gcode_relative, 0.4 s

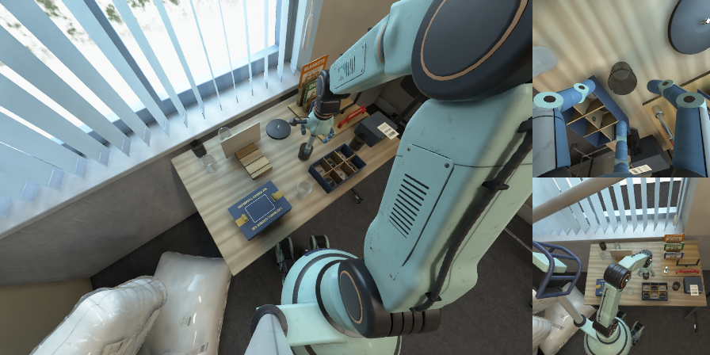R 438 -3 123, 3 -2 -100, 85 -52 3, 84, tips 0 -50 147, 43 25 147, -43 25 146. Base. Camera 36 206 690, 42 -3 -91, -7 -100 0

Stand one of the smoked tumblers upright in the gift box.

G91 G1 X4.9 Y8.7 Z-6.2 A0.3 B2.1 C1.5 S84.1
